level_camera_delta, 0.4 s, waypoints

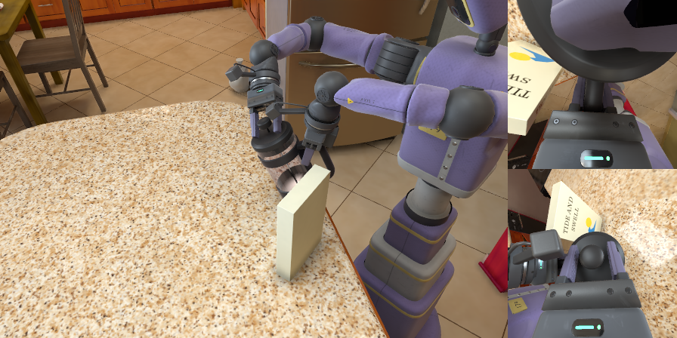R 10 502 660, 0 55 -84, -84 45 29, 43. L 99 560 640, -18 98 8, 31 -2 95, 19. Camera 736, -2 68 73, 100 3 0

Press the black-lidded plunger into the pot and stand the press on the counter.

R500497506500500500524 L500499501501500501481
